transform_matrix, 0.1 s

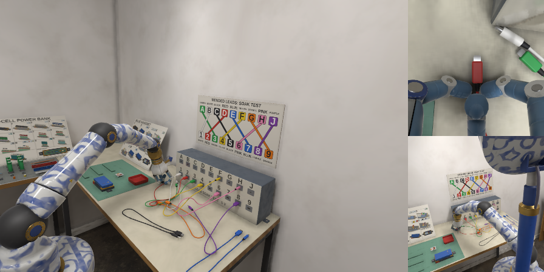R 673 225 1, 28 1 -96, -37 -92 -12, 17, tips 0 -14 133, 13 8 133, 18 -10 95. Base. Camera 30 -677 561, 70 67 -24, 70 -71 6
matrix: 0.886 -0.367 0.282 0.673 -0.386 -0.922 0.014 0.225 0.255 -0.121 -0.959 0.001; gripper: 0.017; thumb: 0.000 -0.014 0.133; index: 0.013 0.008 0.133; middle: 0.018 -0.010 0.095
base: 0.000 0.000 0.000

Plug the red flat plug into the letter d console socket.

matrix: 0.887 -0.366 0.282 0.676 -0.385 -0.923 0.015 0.225 0.255 -0.122 -0.959 0.000; thumb: 0.000 -0.015 0.133; index: 0.013 0.007 0.132
